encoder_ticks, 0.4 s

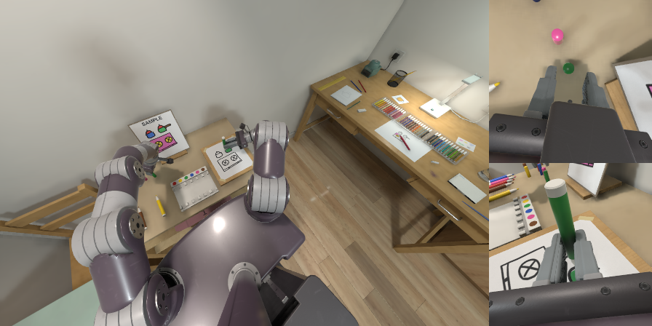R joints 46 73 54 19 -112 -86 -146, 475 -324 79, 48 83 -28, 87 -50 0, 16. L joints -21 63 26 48 -39 38 95, 609 75 81, 31 30 -90, 71 -71 0, 36. Torso joints 777. Base. Camera -8 -45 855, 36 -32 -88, -66 -75 0
2573,2876,2659,2259,770,1073,384,16,1814,2770,2343,2589,1608,2484,3132,36,777,0,0,2048

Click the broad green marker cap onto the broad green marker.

2580,2860,2678,2268,762,1074,375,0,1814,2770,2343,2589,1608,2484,3132,36,777,0,0,2048
